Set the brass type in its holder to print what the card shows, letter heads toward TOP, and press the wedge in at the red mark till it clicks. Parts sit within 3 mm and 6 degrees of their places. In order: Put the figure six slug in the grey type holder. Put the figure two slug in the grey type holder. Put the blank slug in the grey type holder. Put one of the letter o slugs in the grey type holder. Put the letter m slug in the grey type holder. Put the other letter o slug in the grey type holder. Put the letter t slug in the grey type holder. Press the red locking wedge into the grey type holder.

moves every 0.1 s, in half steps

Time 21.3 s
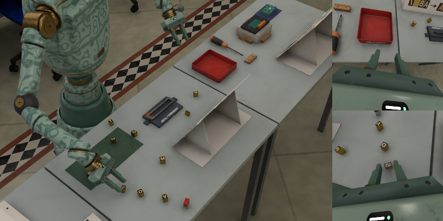C546 R452865499566572479469500405034e362811557 L515847696544571445422500437042e461796791

R482436508499508502503
R454442518501522503500e428460492
R426460533504534502503e406462507
R410482546504542502500e403476525
R406500546502546501500e417504546
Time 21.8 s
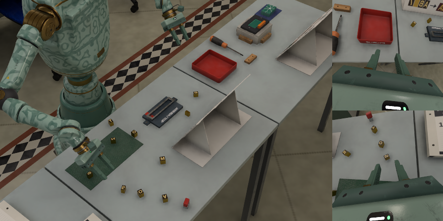C546 R438853505558573465448500414040e342802557 L515846696544571445422500437042e461796791

R413522538501542503500e435532558
R425534530501534503500
R445542523502522501500
R464540515502514501503
R478532511500508500500
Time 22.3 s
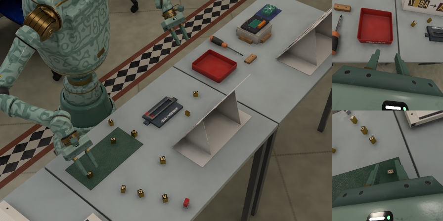C546 R421861513547574452428501430040e331811570 L515846696544571445422500437042e461796791

R489520506
R495510502
R498502499499500502503
R498500499
hold
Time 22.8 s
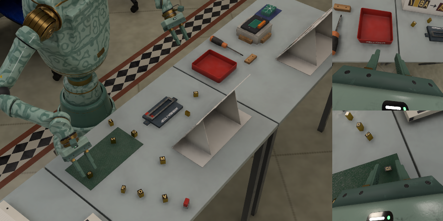C546 R419864514546574451427500432043e331812573 L515847696544571445422500437042e461796791

hold
hold
R500508500502504501500
R503518499
R504520500501504498500
R502516501501504498500
